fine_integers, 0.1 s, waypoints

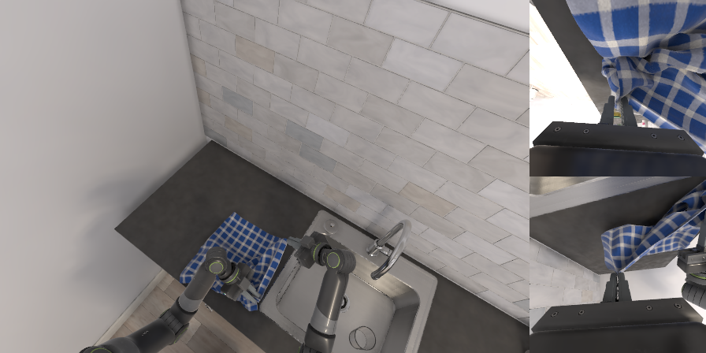R 679 49 362, 11 76 -64, -99 14 0, 2. L 477 62 248, 2 -71 -70, 100 3 -1, 11. Camera 313 -25 1267, 49 28 -83, 56 -83 6
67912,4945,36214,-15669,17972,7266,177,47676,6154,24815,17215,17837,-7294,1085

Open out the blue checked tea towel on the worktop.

67924,4993,36304,-15685,17951,7316,0,47655,6139,24669,17240,17865,-7203,5077
